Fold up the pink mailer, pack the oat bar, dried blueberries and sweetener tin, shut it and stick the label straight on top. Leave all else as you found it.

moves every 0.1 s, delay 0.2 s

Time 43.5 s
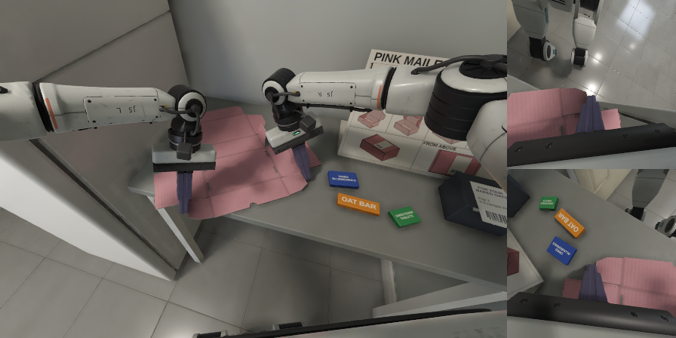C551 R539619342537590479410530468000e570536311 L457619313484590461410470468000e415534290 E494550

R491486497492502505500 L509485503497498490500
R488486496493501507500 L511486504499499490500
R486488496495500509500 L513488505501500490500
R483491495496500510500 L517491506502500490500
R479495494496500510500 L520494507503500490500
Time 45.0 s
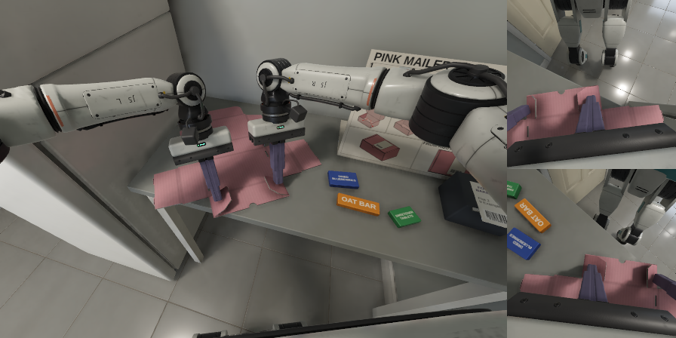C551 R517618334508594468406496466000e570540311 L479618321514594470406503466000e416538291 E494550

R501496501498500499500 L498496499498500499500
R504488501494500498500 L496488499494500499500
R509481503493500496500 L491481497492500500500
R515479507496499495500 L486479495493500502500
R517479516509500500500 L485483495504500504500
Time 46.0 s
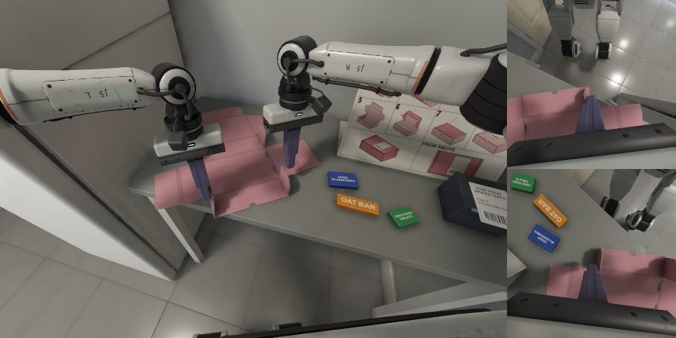C551 R524607347503600492406500467000e581531309 L471609317504599487406499466000e405526285 E494550

R477491546509500501522 L510485493524501511522
R476493546509500501500 L513491493522501511500
R476500543508500500504 L513500493519500509522
R475507537507499498500 L512506494515500508500
R481509525505499498500 L509507495509500505500
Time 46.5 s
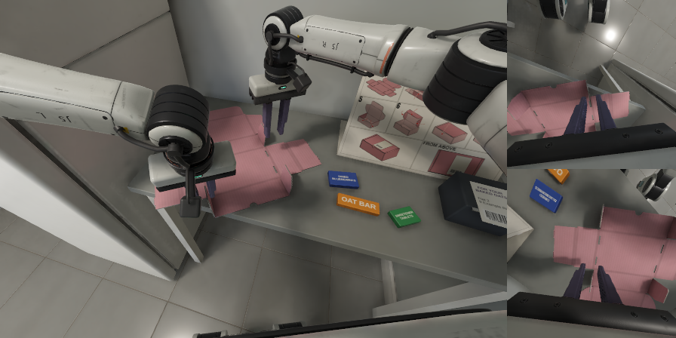C551 R512601372501600508406503467034e559531311 L474602314484594532406495467034e416513288 E494550

R491505511 L504504497504500502500
R498502503
hold
hold
R499514502 L497514507
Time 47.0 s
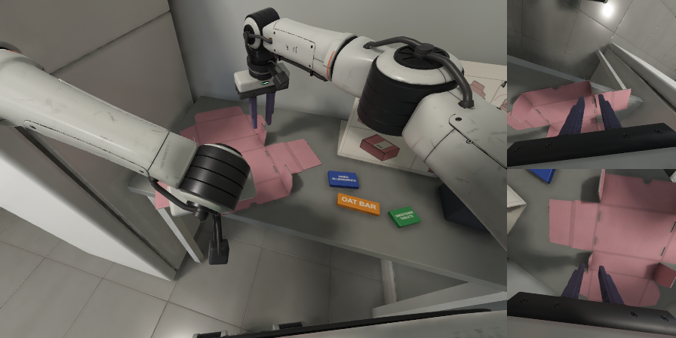C551 R506603380502599513406507466034e546534309 L477604312478588543406493466034e424513290 E494550

R499527505500500500496 L494526513499500500496
R499529505 L493526513
R500521503500500500488 L495519509500500500488
R501513502 L497512505
R500508501501500499472 L499507503501500500478
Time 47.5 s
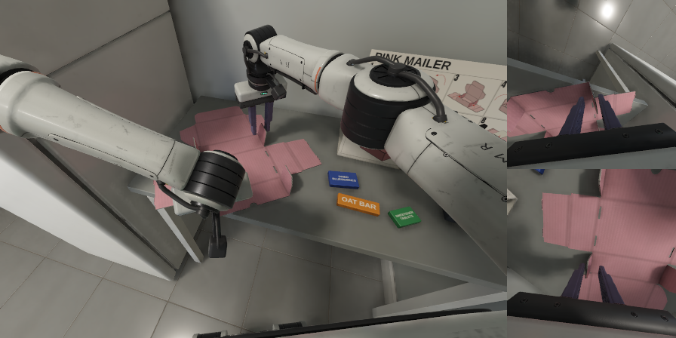C551 R505613382502599513406506466034e540540307 L475613316478588541406493466031e423519291 E494550

hold
R499501500 L500500500500500500500
hold
R499501501500500501500
R499500502503500502500 L500500501497500499500
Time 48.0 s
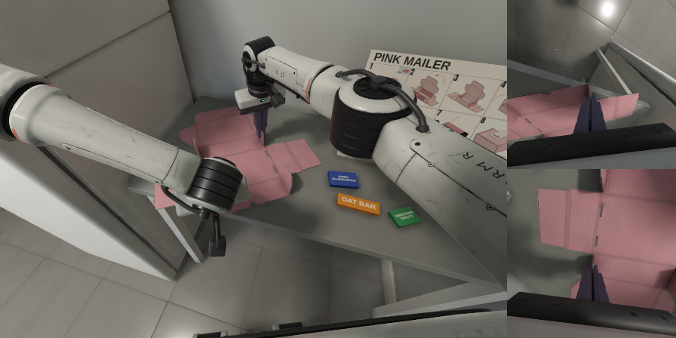C551 R506616382503599514406508466002e538541306 L474616317478588542406493466002e423520292 E494550

R500499501506500502500 L499499502494500498500
R502498499509500504500 L499498503489500496500
R502497497511500505500e553486506 L499497503486500495500
R502497496513500505500 L498497504484500495500
R503497495516501506500 L498497506480500493500
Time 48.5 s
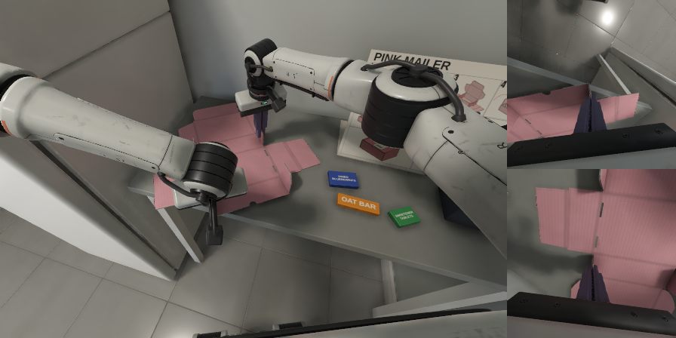C551 R505615382499597524406508466002e559537311 L474615319482593531406493467002e418520290 E494550

R504496494520500507500 L497496509474500491500
R504496493522500508500 L496496511471500490500
R503497491522499508500 L496497512471499490500
R502498491519499508500 L496499511474499491500
R501498492516499507500 L497501511477500492500
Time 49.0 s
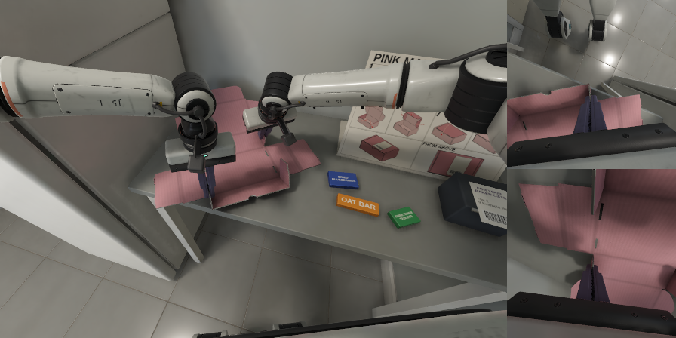C551 R507613379488581558405507470002e581534309 L472612323498599486405494470002e415528290 E494550

R500499494511498505500 L498502508484500495500
L499503504494499498500
hold
hold
hold
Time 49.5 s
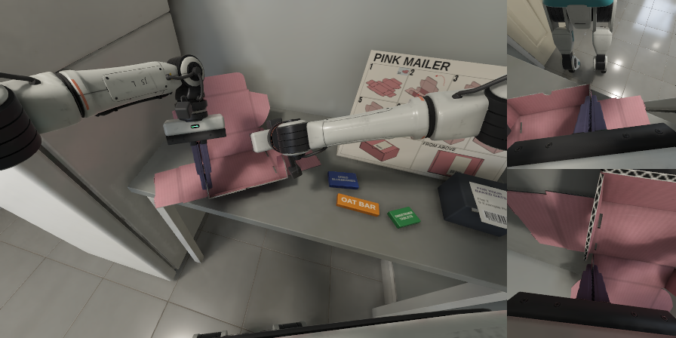C551 R508613376481565573404505471002e587538307 L471611326510589456404496471002e424537294 E494550

L500503501501500501530
hold
hold
hold
L500501501
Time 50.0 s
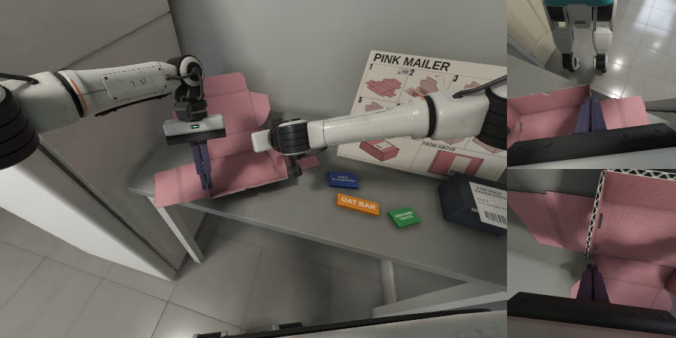C551 R508613376481565573405505471002e587538307 L471612326509590456404496471010e425536294 E494550

hold
L497500511504499501500
L490500529511498504500
L485500543516497506500
L485500547517497506500
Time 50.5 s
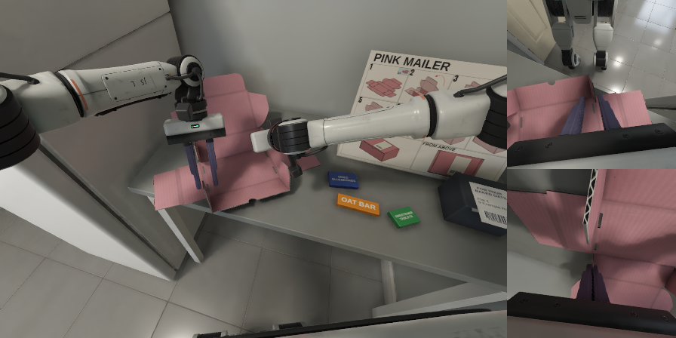C551 R508613376481566572405505470002e587538307 L469612332507593464405495470032e425535294 E494550

L485499546517497506500
L486499543516497506500
L488499537514498505500
L490499529511498504500
L493499519508499502500
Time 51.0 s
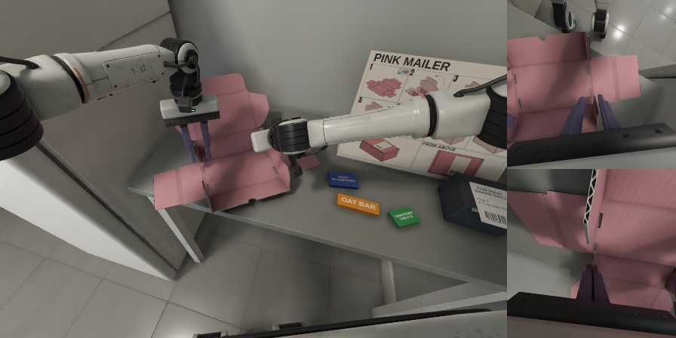C551 R508613376481566572405505470002e587538307 L461612355497600491407494463032e429533295 E494550

hold
hold
hold
L500500500500500500494
hold
hold
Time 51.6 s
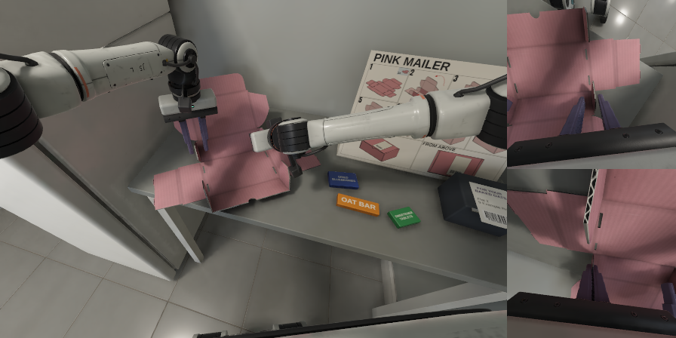C551 R508613376481566572405505470002e587538307 L459612360496600498408495462032e429532295 E494550

hold
L500500500500500500474
hold
hold
hold
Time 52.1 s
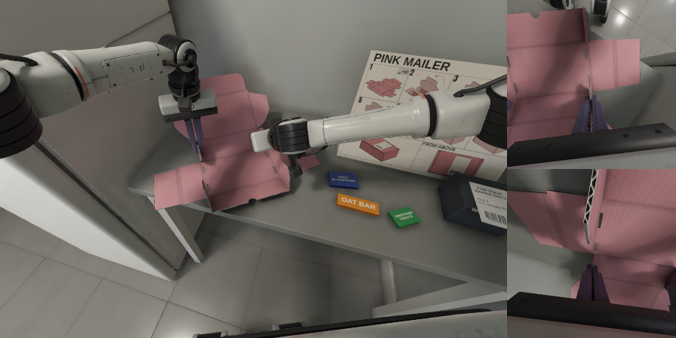C551 R508613376481566572405505470002e587538307 L459612360495600498408495462002e429532295 E494550

hold
hold
R499500500501500500524
hold
hold
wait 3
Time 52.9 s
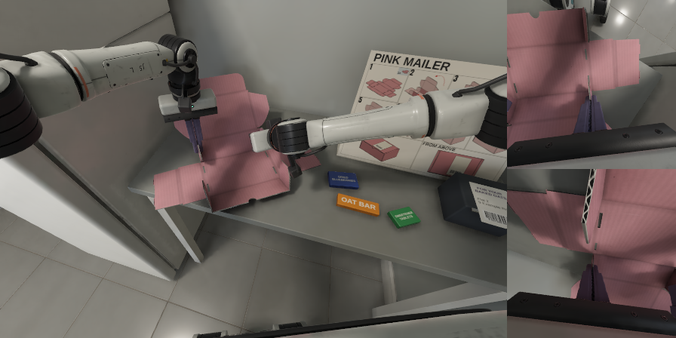C551 R508613376481566573405505470021e586538308 L459611360495600498408495462002e429532295 E494550

R502495495
R504486485
R508476478493505504512
R512470473480512510500
R513471471474519516510
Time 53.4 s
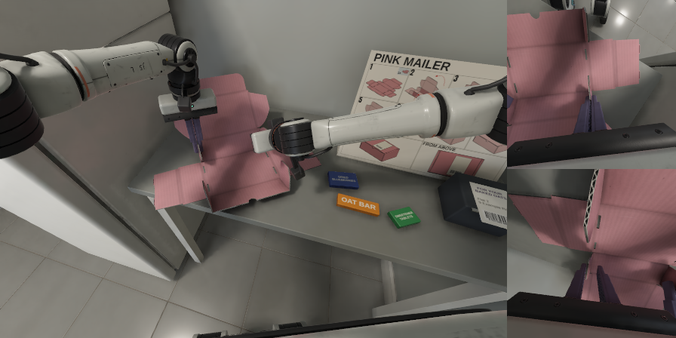C551 R509607370481568571404502473038e590534306 L459611359496600497408495462002e429532295 E494550

R512479471475526519500 L500501501
R511489472478532519510
R509495475480535518500
R508499476482537518510
R509499476483537517500e509501495
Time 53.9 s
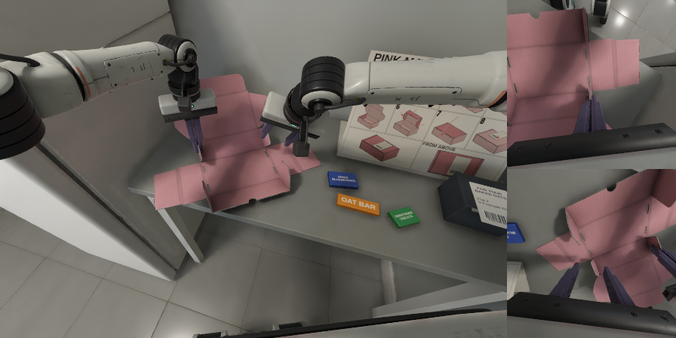C551 R516597355484588546409469528058e598529303 L459612360496600497408495462002e429532295 E494550

R508500476483536517509
R507500476483535517500
R507504477485530514504
R507512479489523511500
R504521485494514507500
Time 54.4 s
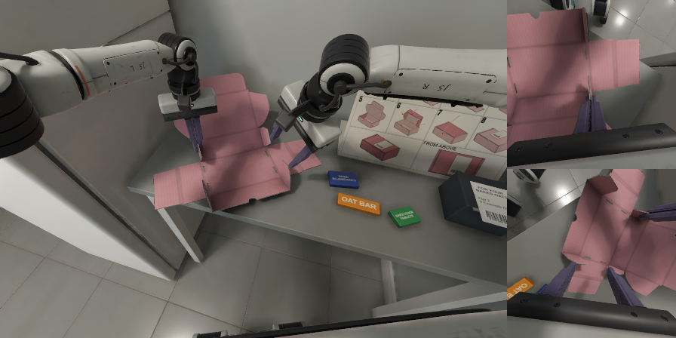C551 R521597342481594528458466584081e605530299 L459611360496600497408495462002e429532295 E494550

R502530494
R499526503499501500500
R497512509
R495499512
R495492513
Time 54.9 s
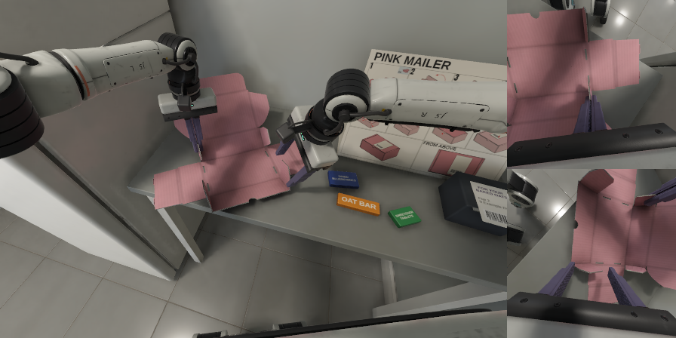C551 R521608340479595525471470591081e606536298 L459611359496600497408495462002e429532295 E494550

R495491516
R495492517
R494494519e491496506
R493496520e489497507
R493498521e490499506
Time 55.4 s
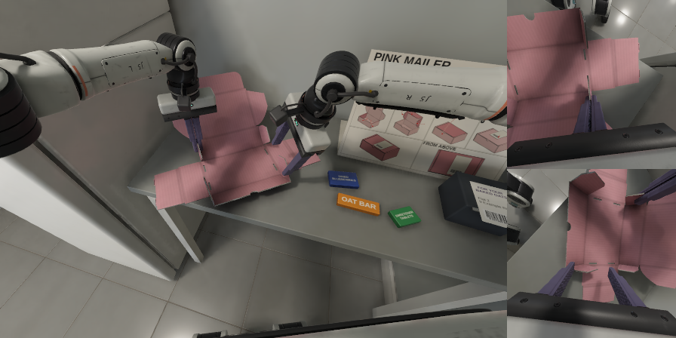C551 R519604348479595524471471591082e601535301 L459611360496600498408496461002e428532295 E494550

R493501522e488501507
R494505521e488503507 L501501498503501503500
R495508519e490504505 L502501495510501505500e481484495
R497510514 L503500492517502507500
R499511508 L503501490521502509500
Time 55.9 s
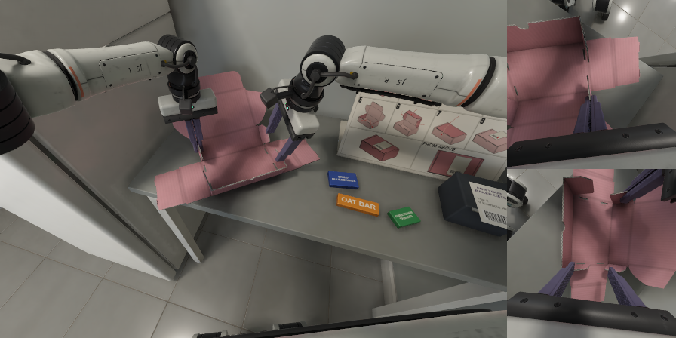C551 R515602358479595524471471591081e594534305 L459611359493600506409496460002e424529294 E494550

L503501489524501509500
L503503487526501510500
R502510499 L503505487527501511500
L504506489526500510500
R503510499 L504505492523500508500
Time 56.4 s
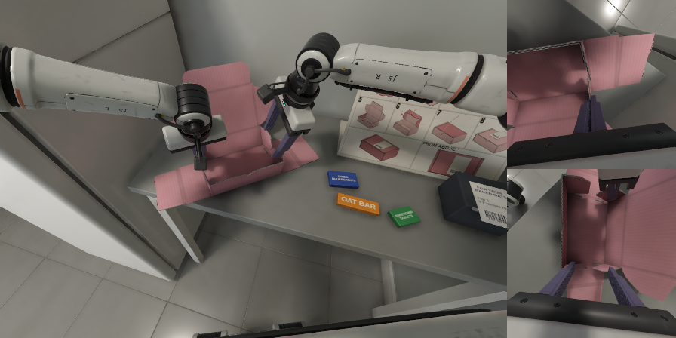C551 R514602360479595524471470591080e593534306 L461611353475582551409498459002e420518291 E494550

L503503496513501504500
R502511500 L501501499504501501500
L501501501
hold
hold
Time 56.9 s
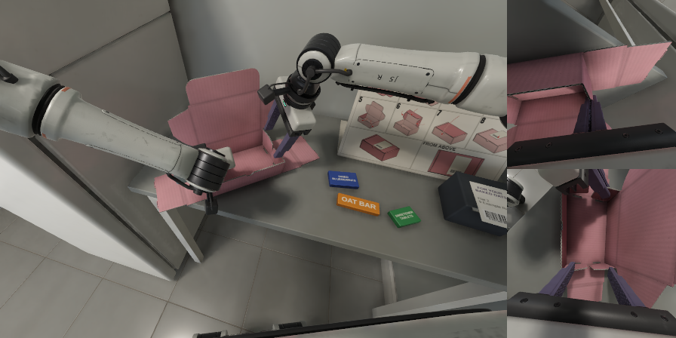C551 R514602360479595524471470591080e593534306 L462613351470567568409500460002e425520293 E494550

R501511501500499500500 L501501501500500500500
R500513507497495499500
R498515513494491497500
R499517511489493495500
R501517504486496493500
R502515500487497493500
